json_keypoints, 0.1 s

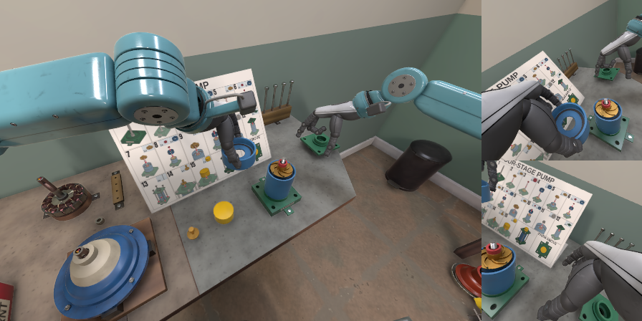R 538 -301 141, -14 31 -94, 91 42 0, 60, tips 16 -4 125, 15 98 126, 6 44 74. L 466 -66 223, -8 -33 -94, -98 21 0, 46, tips 15 -6 124, 15 -88 125, 6 -44 63. Base. Camera 181 -16 482, 68 -14 -72, -20 -98 0
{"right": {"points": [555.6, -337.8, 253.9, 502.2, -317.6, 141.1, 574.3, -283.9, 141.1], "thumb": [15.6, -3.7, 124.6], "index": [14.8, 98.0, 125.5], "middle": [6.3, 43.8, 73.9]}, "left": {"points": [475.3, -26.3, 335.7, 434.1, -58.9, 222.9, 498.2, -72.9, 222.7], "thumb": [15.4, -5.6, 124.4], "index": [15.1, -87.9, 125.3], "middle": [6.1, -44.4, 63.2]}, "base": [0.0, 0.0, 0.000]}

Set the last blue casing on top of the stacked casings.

{"right": {"points": [555.5, -338.0, 253.6, 502.2, -317.5, 140.8, 574.0, -284.0, 140.8], "thumb": [15.7, -3.6, 124.7], "index": [14.7, 98.1, 126.0], "middle": [6.3, 43.3, 73.5]}, "left": {"points": [478.4, -77.0, 335.7, 445.1, -111.9, 223.0, 494.3, -122.7, 223.0], "thumb": [16.1, -22.0, 123.6], "index": [16.1, -72.1, 124.6], "middle": [6.1, -43.9, 63.8]}}
